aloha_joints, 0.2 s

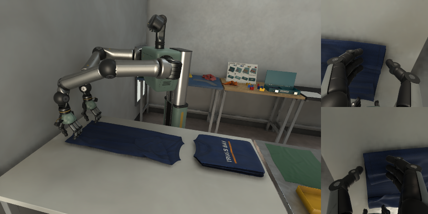R joints 95 12 -114 85 -66 11 18, 526 -36 43, -8 5 -100, -82 56 10, 55, tips 0 -37 145, 23 35 147, 0 36 147, -23 35 146. L joints 95 2 -130 50 -65 30 -74, 652 123 42, -7 4 -100, 82 -57 -8, 55, tips 0 37 145, 23 -35 147, 0 -35 147, -23 -35 146. Torso joints 727. Base. Camera 546 1125 645, -39 -83 -41, -92 40 6
[1.659, 0.042, -2.274, 0.875, -1.136, 0.529, -1.286, 0.43, 0.000, 0.037, 0.145, 0.023, -0.035, 0.147, 0.000, -0.035, 0.147, -0.023, -0.035, 0.146, 1.651, 0.217, -1.984, 1.488, -1.157, 0.201, 0.305, 0.44, 0.000, -0.037, 0.145, 0.023, 0.035, 0.147, 0.000, 0.036, 0.147, -0.023, 0.035, 0.146, 0.727, 0.000, 0.000, 0.000]

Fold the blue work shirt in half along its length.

[1.628, 0.012, -2.298, 0.820, -1.132, 0.548, -1.301, 0.44, 0.000, 0.038, 0.145, 0.023, -0.036, 0.147, 0.000, -0.036, 0.147, -0.023, -0.035, 0.146, 1.628, 0.214, -1.992, 1.467, -1.141, 0.197, 0.292, 0.44, 0.000, -0.038, 0.145, 0.023, 0.035, 0.147, 0.000, 0.036, 0.147, -0.023, 0.035, 0.146, 0.728, 0.000, 0.000, 0.000]
